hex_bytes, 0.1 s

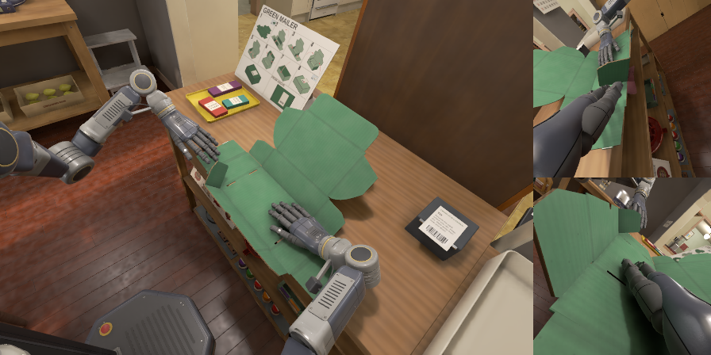R 118 670 319, -21 94 27, -60 -34 73, 29, tips 55 104 74, 27 143 97, 4 154 102, -17 145 98, -40 123 85. L -205 602 569, 11 99 -7, -84 14 52, 30, tips 55 -104 74, 27 -144 97, 4 -153 102, -17 -145 98, -40 -123 85. Base. Camera 1485, 6 77 63, 100 -7 0

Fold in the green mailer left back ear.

800800800800800800DA580080080080080080080080080080080080080080080078E7F682982B7F07D7B0C800800800800800800800800800800800800800800800800800800
